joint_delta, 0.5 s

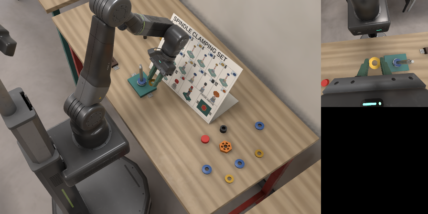R joints -10 32 97 6 82 10, 380 16 1010, -53 1 -85, 3 100 -1, 33. Torso joints 499. Base. Camera -123 -792 2249, 31 46 -83, 83 -56 0

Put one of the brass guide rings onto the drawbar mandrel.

R389491452565533610496 B500500500
